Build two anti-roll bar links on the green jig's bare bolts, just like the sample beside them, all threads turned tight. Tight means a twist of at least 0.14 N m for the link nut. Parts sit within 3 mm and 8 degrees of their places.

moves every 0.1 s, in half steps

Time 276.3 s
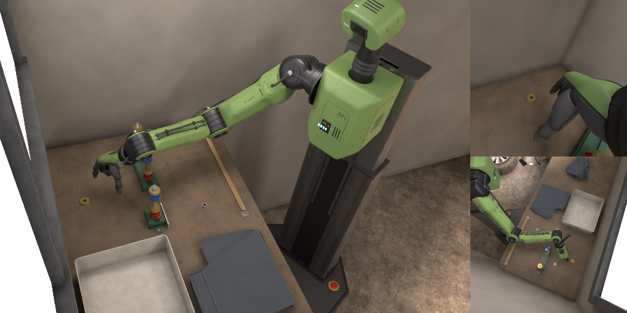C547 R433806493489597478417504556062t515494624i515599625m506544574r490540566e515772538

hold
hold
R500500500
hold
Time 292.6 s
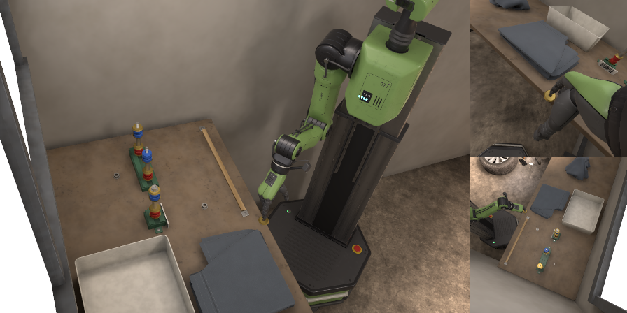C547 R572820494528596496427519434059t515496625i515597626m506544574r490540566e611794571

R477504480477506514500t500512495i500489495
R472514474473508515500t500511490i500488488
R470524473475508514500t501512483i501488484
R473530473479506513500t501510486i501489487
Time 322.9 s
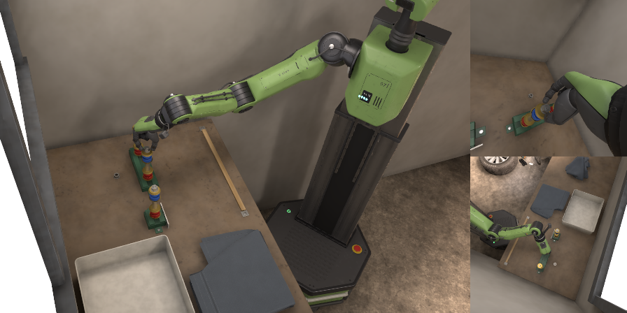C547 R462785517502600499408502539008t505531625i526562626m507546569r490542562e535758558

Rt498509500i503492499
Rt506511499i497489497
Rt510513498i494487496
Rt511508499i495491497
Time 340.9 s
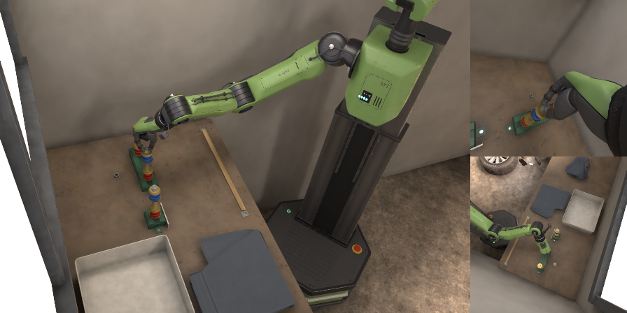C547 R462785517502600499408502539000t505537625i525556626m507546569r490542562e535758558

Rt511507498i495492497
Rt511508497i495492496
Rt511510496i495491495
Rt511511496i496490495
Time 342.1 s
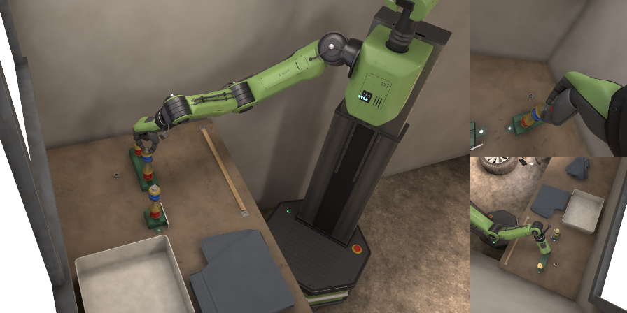C547 R462785517502600499408502539012t514528625i517565626m507546569r490542562e535758558

Rt487505500i513495500
Rt490508499i509493499
Rt498509499i503492499
Rt505511499i496489498
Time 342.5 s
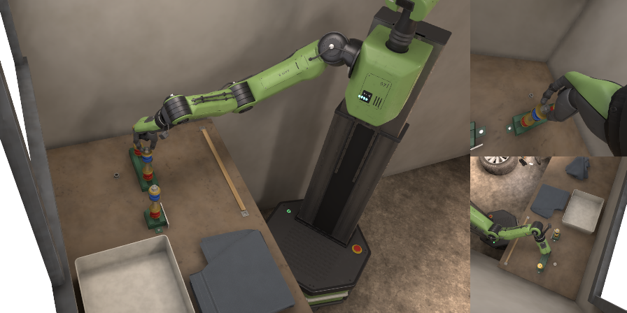C547 R462785517502600499408502539000t503536624i528557625m507546569r490542562e535758558

Rt510512498i494488496
Rt511508499i495491497
Ri496492497
Rt511507499i496492497
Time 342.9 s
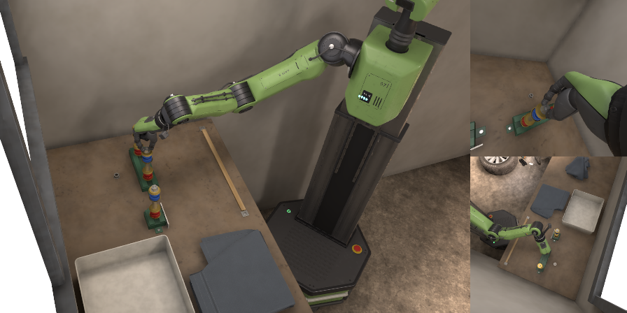C547 R462785517502600499408502539000t506537625i525556626m507546569r490542562e535758558

Rt511508497i496492496
Rt511509497i495491496
Rt511510496
Rt510512496i495489496
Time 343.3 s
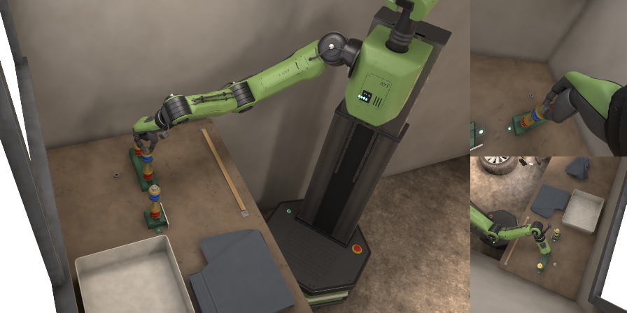C547 R462785517502600499408502539003t511534625i520559626m507546569r490542562e535758558

Rt509513496
hold
Rt503500500i499501500
Rt502496500i499504500
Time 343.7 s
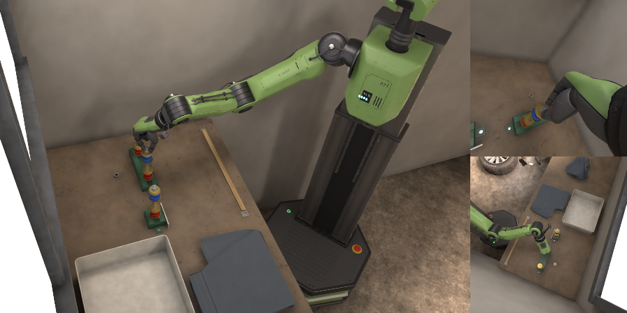C547 R462785517502600499408502539006t515532625i515561626m507546569r490542562e535758558

Ri499505500
R501502499t497497499i502503499
Rt491500500i507501500
Rt487503500i512497500
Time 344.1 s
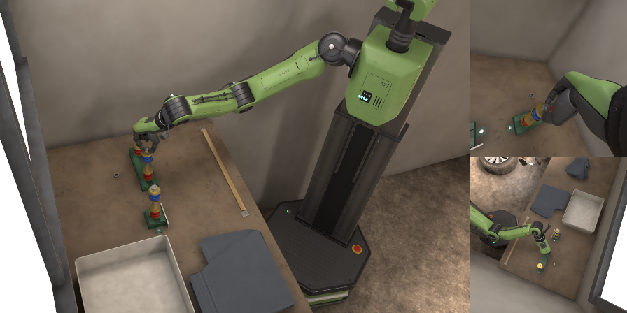C547 R462785517502600499408502539011t511529625i519564626m507546569r490542562e535758558

Rt488506500i512494500
Rt495508499i506493499
Rt503510499i499490498
Rt509512499i494488497
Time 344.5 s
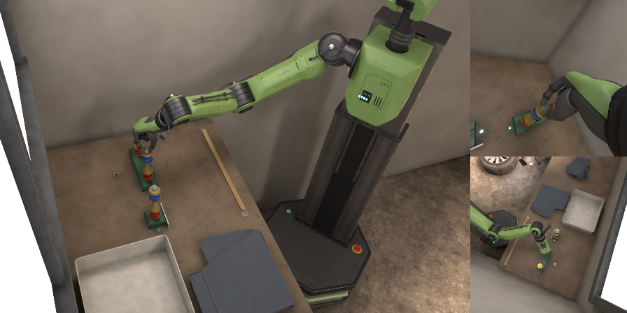C547 R462785517502600499408503539000t504537624i527556625m507546569r490542562e535758558

Rt511508499
hold
Rt510507499i496492497
Rt510508498i495492496
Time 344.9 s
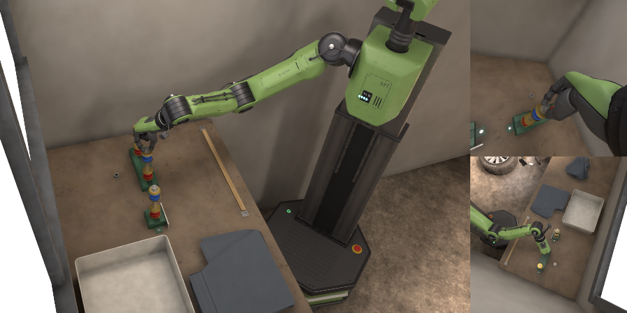C547 R462785517502600499408502539000t507536625i525556626m507546569r490542562e535758558

R500500500t510509497i495491496
Rt511510496i495490495
Ri496489496
Rt510512496i497489496
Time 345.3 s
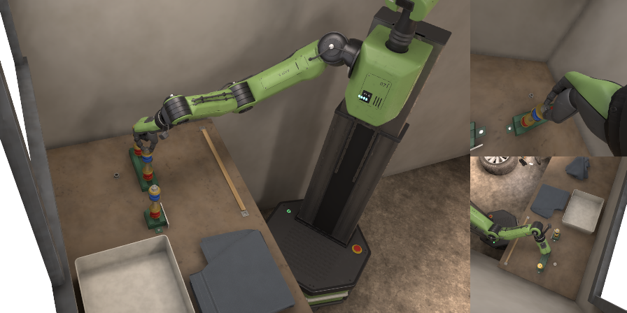C547 R462785517502600499408502539004t512533625i518559626m507546569r490542562e535758558

hold
Rt503500500i498501500
Rt502498500i498503500
Rt501495500i498505500
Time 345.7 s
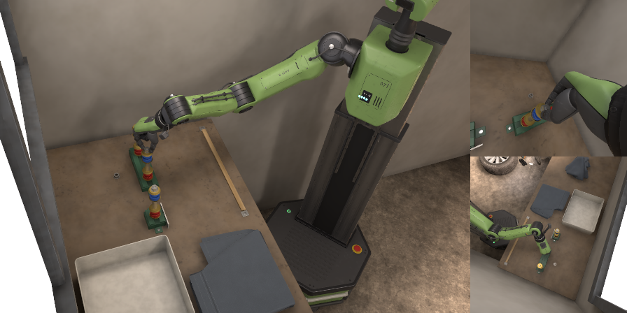C547 R462785517502600499408502539007t516531625i515562626m507546569r490542562e535758558

Rt499496499i500503499
Rt494498499i506502499
Rt489502500i511498500
Rt487506500i512495500
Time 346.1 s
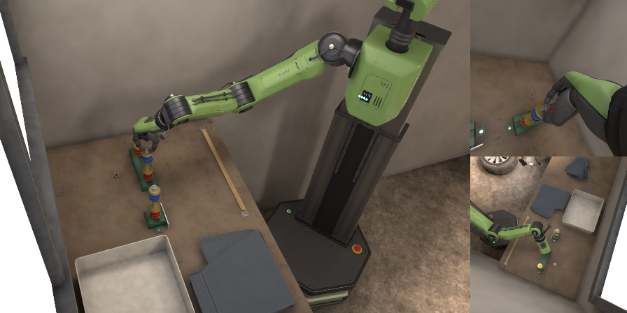C547 R462785517502600499408502539010t508529625i523564625m507546569r490542562e535758558

Rt491507500i508493500
Rt499509499i501491499
Rt507512499i496489498
Rt510513498i494487496
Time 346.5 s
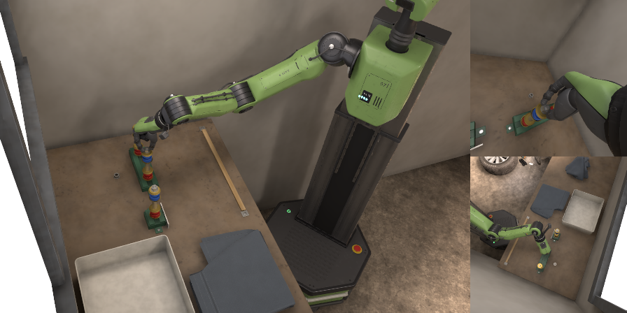C547 R462785517502600499408502539000t504538624i526555625m507546569r490542562e535758558

Rt510507499i495492497
Rt510507499
Rt511507498i495492496
Rt511509497
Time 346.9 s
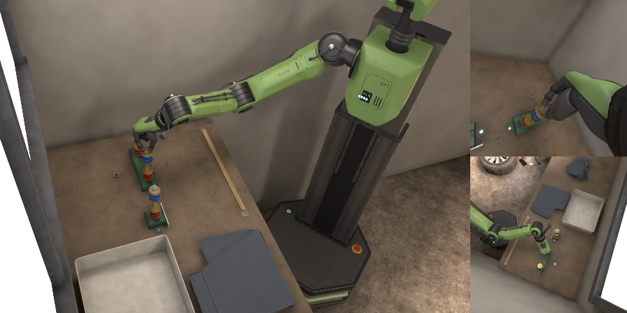C547 R462785517502600499408502539000t507536625i523557626m507546569r490542562e535758558

Rt511509497i495491496
Rt511511496i496490496
Ri496489496
Rt509513496
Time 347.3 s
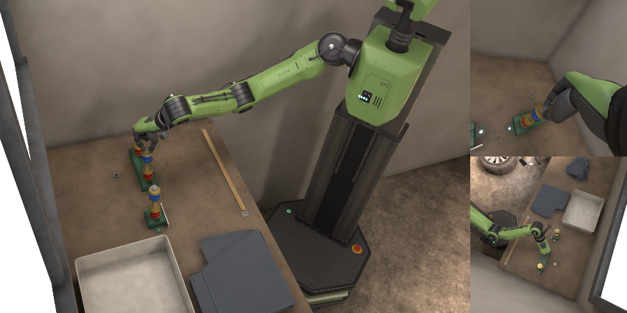C547 R462785517502600499408502539004t513533625i517560626m507546569r490542562e535758558

hold
Rt503499500i499502500
Rt502496500i499504500
Rt500495500i499505500
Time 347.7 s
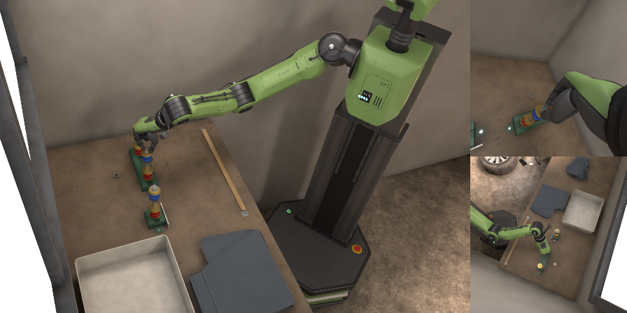C547 R462785517502600499408502539008t517531625i516563626m507546569r490542562e535758558

Rt496497499i503503499
Rt490500500i508500500
Rt487505500i512496500
Rt488506500i511494500
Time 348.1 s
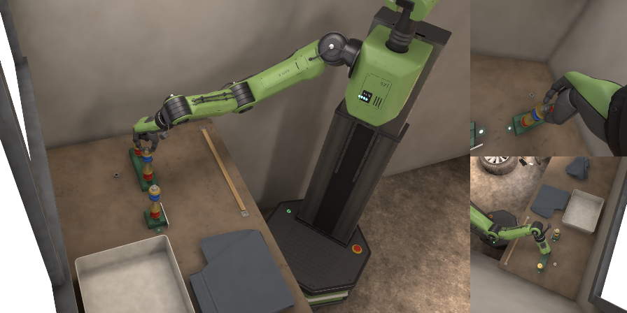C547 R462785517502600499408502539008t506531625i525563626m507546569r490542562e535758558

Rt496508499i504492499
Rt504511499i497490498
Rt510513498i494487497
Rt511508499i495491497
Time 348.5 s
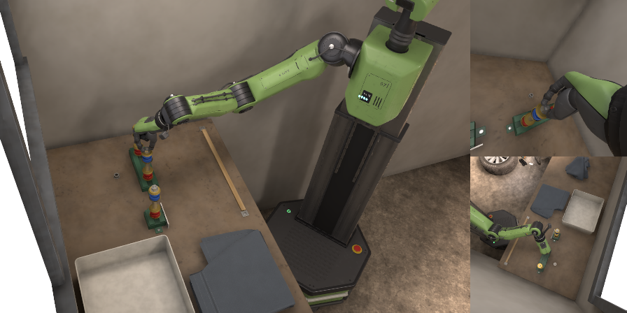C547 R462785517502600499408502539000t505538625i526555625m507546569r490542562e535758558

Ri496492497
Rt511507499
Rt511508497i496492496
Ri495491496
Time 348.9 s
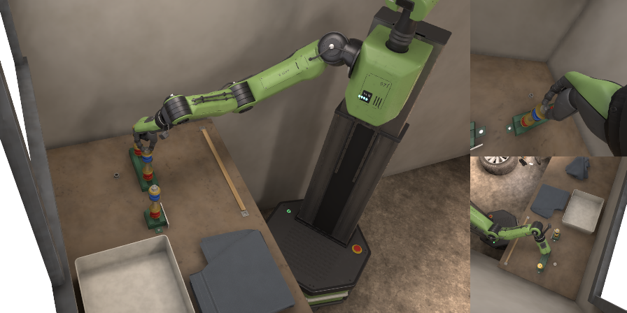C547 R462785517502600499408502539001t508536625i523558625m507546569r490542562e535758558

Rt511510496
Ri495489496
Rt509513496
Rt508513496
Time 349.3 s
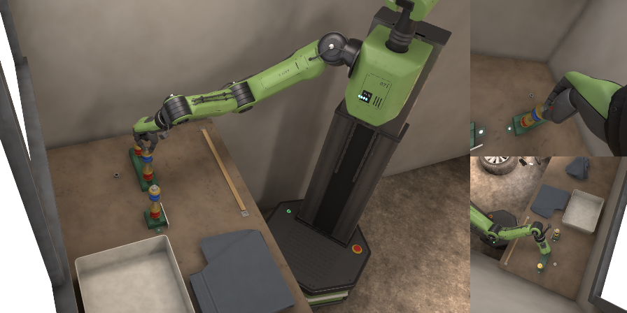C547 R462785517502600499408502539005t514533625i516560626m507546569r490542562e535758558

Rt503500500i499501500
Rt502497500i499504500
Rt502496500i500505500
Rt498497499i501503499
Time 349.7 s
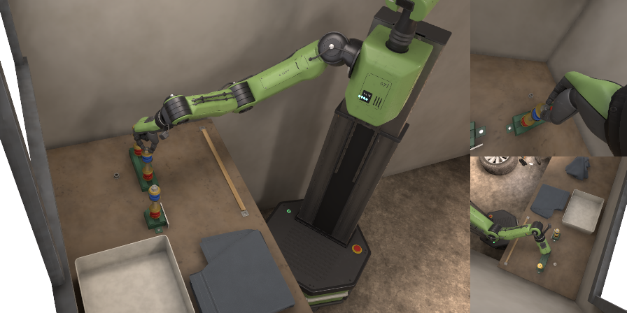C547 R462785517502600499408502539010t516530625i515564626m507546569r490542562e535758558

Rt493499500i507501500
Rt488503500i511497500
Rt487506500i512495500
Rt493507499i507493499
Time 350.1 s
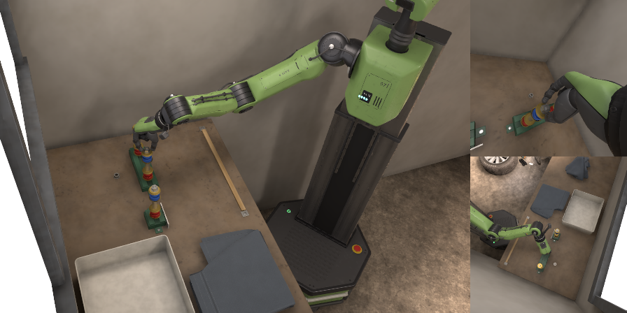C547 R462785517502600499408502539006t503533625i527561625m507546569r490542562e535758558

Rt501509499i500491498
Rt508512498i495488497
Rt510512499i494488497
Rt510507499i495492498
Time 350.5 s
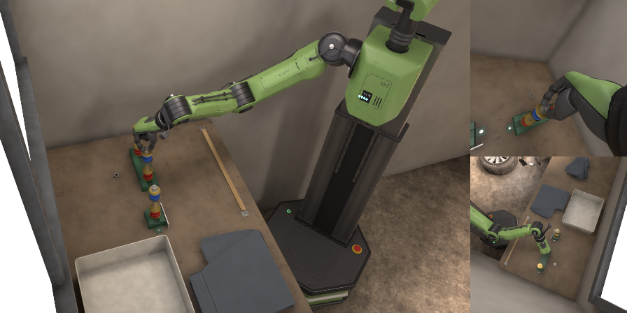C547 R462785517502600499408502539000t505538625i526555625m507546569r490542562e535758558

Rt510507499
Rt511507498i495492496
Rt511509497
Ri495491496
